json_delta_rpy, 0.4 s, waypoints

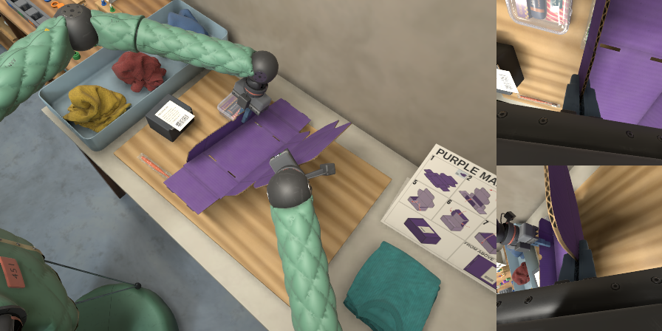R 760 -221 286, 57 40 -72, -8 -84 -53, 3. L 843 48 144, -27 11 -96, 5 -99 -13, 3. Base. Camera 376 -477 1108, 32 35 -88, 72 -69 -1

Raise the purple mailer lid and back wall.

{"right": {"position": {"x": -27.0, "y": 92.0, "z": 13.8}, "rotation": {"roll": -23.4, "pitch": -8.9, "yaw": 12.9}, "grip": 0.00}, "left": {"position": {"x": -22.3, "y": 2.7, "z": -8.7}, "rotation": {"roll": -8.5, "pitch": -8.8, "yaw": 8.0}, "grip": 0.00}, "base": {"forward": 0.0, "left": -0.1, "turn_left": 0.0}}
